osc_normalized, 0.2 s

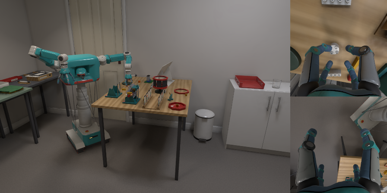R 475 -279 225, -1 0 -100, 0 100 0, 126, tips 0 -73 123, 72 0 123, 0 72 123, -72 0 123. L 399 435 50, 1 1 -100, 98 20 1, 50, tips 0 32 123, 31 0 123, 0 -32 123, -31 0 123. Base. Camera 2324 -722 714, -76 55 -34, 59 81 0

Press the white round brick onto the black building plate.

[-0.001, 0.003, 0.000, 0.000, 0.000, 0.000, -1.00, 0.000, 0.000, 0.000, 0.000, 0.000, 0.000, 0.000, 0.000, 0.000, 0.000, 0.000, 0.000, -0.027, 0.027, -0.023, 0.000, 0.001, 0.086, 0.20, 0.000, 0.000, 0.000, 0.000, 0.000, 0.000, 0.000, 0.000, 0.000, 0.000, 0.000, 0.000, 0.000, 0.000, 0.000]
